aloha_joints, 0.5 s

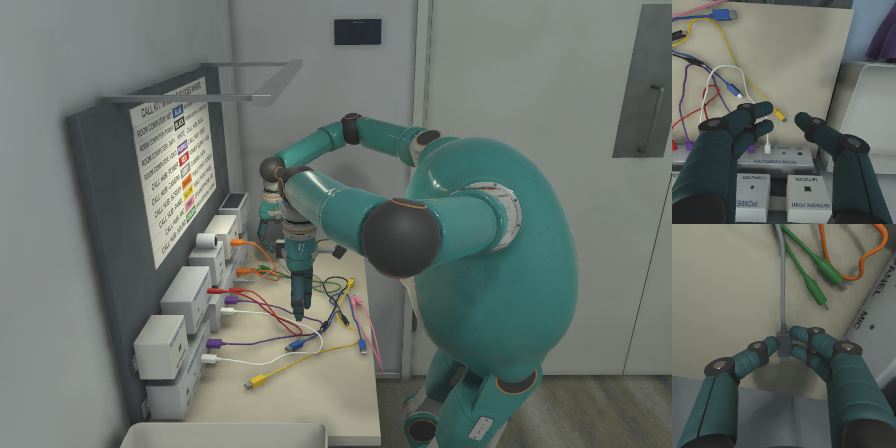R joints 83 76 -78 101 89 -76 26, 481 -323 52, 1 -3 -100, 95 30 1, 10, tips 0 -14 144, 12 14 146, -12 13 146. L joints 101 86 -75 131 102 -84 -23, 363 238 183, 4 0 -100, 1 100 0, 23, tips 0 20 145, 12 -20 146, -12 -19 147. Torso joints 461. Base. Camera 284 1058 682, 1 -93 -38, -100 -1 -1
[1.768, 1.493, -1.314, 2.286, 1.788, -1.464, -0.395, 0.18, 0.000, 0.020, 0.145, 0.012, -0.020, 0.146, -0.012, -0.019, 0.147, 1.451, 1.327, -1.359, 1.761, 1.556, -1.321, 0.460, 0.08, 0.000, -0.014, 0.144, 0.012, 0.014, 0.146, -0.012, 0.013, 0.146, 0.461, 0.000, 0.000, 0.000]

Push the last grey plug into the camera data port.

[1.769, 1.494, -1.313, 2.286, 1.788, -1.465, -0.395, 0.18, 0.000, 0.021, 0.145, 0.012, -0.020, 0.146, -0.012, -0.019, 0.147, 1.589, 1.333, -1.317, 2.091, 1.598, -1.421, 0.339, 0.00, 0.000, 0.018, 0.125, 0.012, -0.012, 0.133, -0.012, -0.012, 0.132, 0.461, 0.000, 0.000, 0.000]
